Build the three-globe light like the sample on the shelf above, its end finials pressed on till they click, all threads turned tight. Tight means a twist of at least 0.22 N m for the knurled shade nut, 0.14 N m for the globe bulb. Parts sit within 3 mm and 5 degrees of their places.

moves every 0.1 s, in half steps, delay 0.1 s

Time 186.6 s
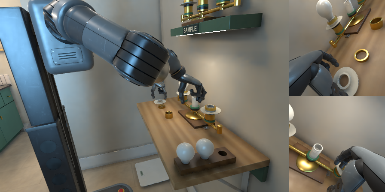C519 R542570427501600500599499516061t516507623i527585625m506586625r487540565e496512336 L516596517500600500405500531047t517497623i527410624m506456574r487460566e419504550

R442546578501464503500
R447548575500464500500 L501500498
R454550570501464498500
R460550564502464501500e508520538
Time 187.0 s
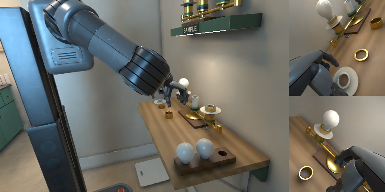C519 R531579442500600499592500540063t516507623i527586625m506587625r487540566e497518343 L516596517501600500405500531047t517497623i527410624m506456574r487460566e419504550

R469544548502464501500
R480538533502464501500
R490524518502476501500
R498508504
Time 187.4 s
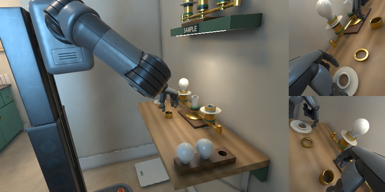C519 R524589454500600500577500564063t516507623i527586625m506587625r487540566e499521350 L516596517501600500405500531047t517497623i527410624m506456574r487460566e419505550

hold
R501500498500500500500
hold
Rt501503500i500498500m500498500
R501508498t501509500i499492500m500493500
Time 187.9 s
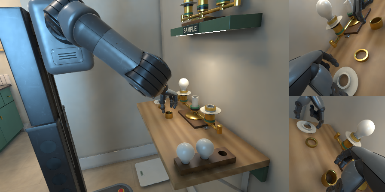C519 R524590454500600500574500567063t516507623i527586625m506587625r487540566e499521350 L516596517501600500405500531047t517497623i527410624m506456574r487460566e419505550

R501520498t500513500i499487500m500488500
R498526499t500512500i499488500m500488500
R497524501t500510500i499488500m500487500
R500524500t500509500i500495500m500489500
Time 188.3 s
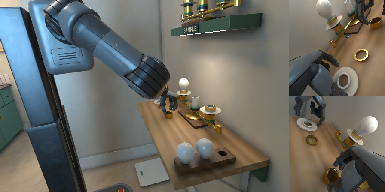C519 R524594454500600500574500567041t517518623i526575625m506576625r487540566e498523350 L516596517501600500405500531047t517497623i527410624m506456574r487460566e419505550

R500522500t500498500i500500499m500499499
R499520497t501503499i500499499m500499498r500500499
Rt501507498i500497499m500499498r500500497
hold
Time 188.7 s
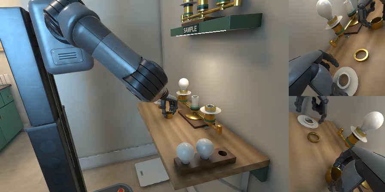C519 R524599454500600500574500567036t517519623i526572624m506572624r487540566e496525351 L516596517501600500405500531047t517497623i527410624m506456574r487460566e419505550

Ri500496500m500497500r500500497
Rr500500497
hold
R500498500r500500497
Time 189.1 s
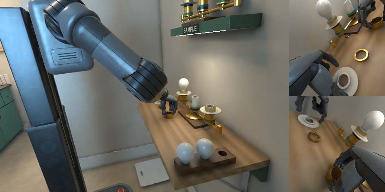C519 R524599454500600500574500567035t517520623i526572625m506571624r487540562e496525351 L516596517501600500405500531047t517497623i527410624m506456574r487460566e419505550

R500494500
R503482499t500507499r500500497e510488498
R505468498500502500500e513482495
R511452494500504500500e514476488
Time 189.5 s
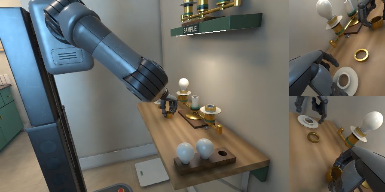C519 R525596454500600500575500567035t517520623i526572625m506572625r487540559e498523350 L516596517500600500405500531047t517497623i527410624m506456574r487460566e419505550

R520438489500504500500r500501499e516466483
R529428482
R539424479500504500500
R546426478r500501499
